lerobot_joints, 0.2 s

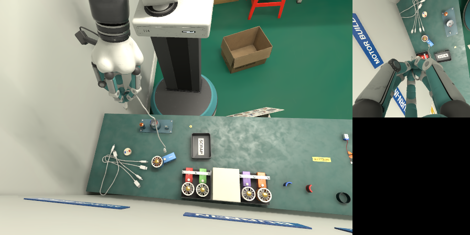R joints -10 -2 109 -16 52 -89, 578 36 1290, 39 -15 -91, -23 94 -25, 1, tips 0 -8 146, 10 -3 146, 6 7 146, -5 7 144, -8 -2 147. Torso joints 783. Base. Camera 775 255 1681, -36 -18 -92, -16 98 -13
{"j1.pos": -9.8, "j2.pos": -1.8, "j3.pos": 109.4, "j4.pos": -15.7, "j5.pos": 51.9, "j6.pos": -89.2, "grip.pos": 1, "thumb_x.pos": 0.0, "thumb_y.pos": -7.6, "thumb_z.pos": 145.6, "index_x.pos": 10.2, "index_y.pos": -3.0, "index_z.pos": 146.1, "middle_x.pos": 5.6, "middle_y.pos": 7.4, "middle_z.pos": 146.1, "ring_x.pos": -5.2, "ring_y.pos": 6.6, "ring_z.pos": 144.5, "little_x.pos": -7.9, "little_y.pos": -2.0, "little_z.pos": 146.5, "t1.pos": 783.4, "forward.pos": 0.0, "left.pos": 0.0, "turn_left.pos": 0.0}

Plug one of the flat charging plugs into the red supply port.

{"j1.pos": -17.7, "j2.pos": -2.8, "j3.pos": 111.3, "j4.pos": -21.4, "j5.pos": 53.0, "j6.pos": -86.5, "grip.pos": 0, "thumb_x.pos": 0.0, "thumb_y.pos": -0.9, "thumb_z.pos": 141.8, "index_x.pos": -1.8, "index_y.pos": 0.3, "index_z.pos": 138.9, "middle_x.pos": -1.8, "middle_y.pos": -2.2, "middle_z.pos": 139.2, "ring_x.pos": 0.3, "ring_y.pos": -0.3, "ring_z.pos": 139.3, "little_x.pos": 4.5, "little_y.pos": 1.1, "little_z.pos": 138.5, "t1.pos": 783.4, "forward.pos": 0.1, "left.pos": -0.1, "turn_left.pos": 0.0}
